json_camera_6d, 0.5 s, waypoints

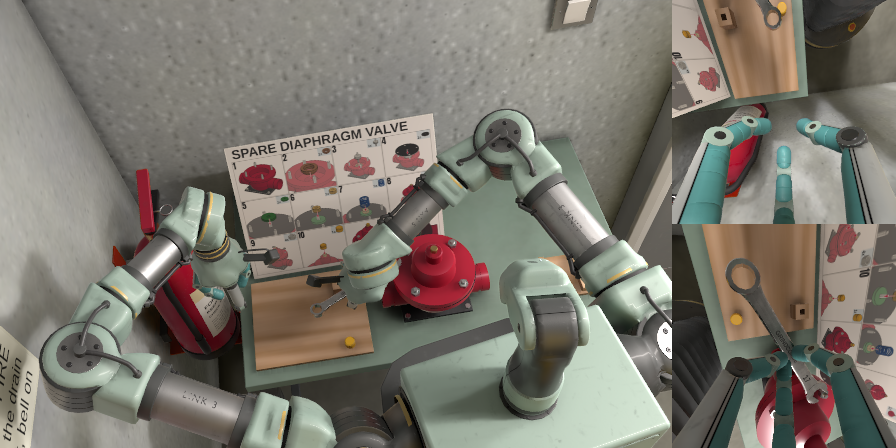R 46 123 1325, -4 26 96, 41 -87 26, 3, tips 0 -4 145, 16 10 147, -6 3 146. L -184 123 1227, 9 57 82, 49 69 -53, 34, tips 0 25 147, 22 -12 146, -21 -12 147. Camera 1307, -10 -56 -82
{"right": {"position": [0.046, 0.123, 1.325], "rotation": [-0.910, -0.408, 0.075, 0.413, -0.874, 0.257], "gripper": 0.003, "thumb": [0.000, -0.004, 0.145], "index": [0.016, 0.010, 0.147], "middle": [-0.006, 0.003, 0.146]}, "left": {"position": [-0.184, 0.123, 1.227], "rotation": [0.867, -0.450, 0.215, 0.490, 0.690, -0.532], "gripper": 0.034, "thumb": [0.000, 0.025, 0.147], "index": [0.022, -0.012, 0.146], "middle": [-0.021, -0.012, 0.147]}}

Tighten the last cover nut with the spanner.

{"right": {"position": [0.084, 0.137, 1.330], "rotation": [-0.985, -0.147, -0.088, 0.108, -0.934, 0.340], "gripper": 0.040, "thumb": [0.000, 0.023, 0.123], "index": [-0.022, -0.013, 0.113], "middle": [0.030, -0.017, 0.109]}, "left": {"position": [-0.184, 0.123, 1.227], "rotation": [0.867, -0.451, 0.215, 0.491, 0.690, -0.532], "gripper": 0.034, "thumb": [0.000, 0.025, 0.147], "index": [0.022, -0.012, 0.146], "middle": [-0.021, -0.012, 0.147]}}
